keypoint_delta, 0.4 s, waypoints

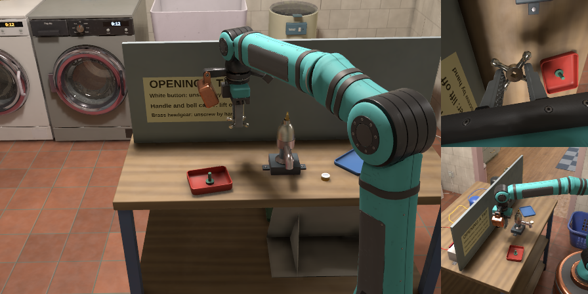R 39 659 1238, 0 100 0, 15 0 -99, 31. Camera 1646, -1 52 86, 100 2 0

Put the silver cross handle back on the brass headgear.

R603420464486500483518500516
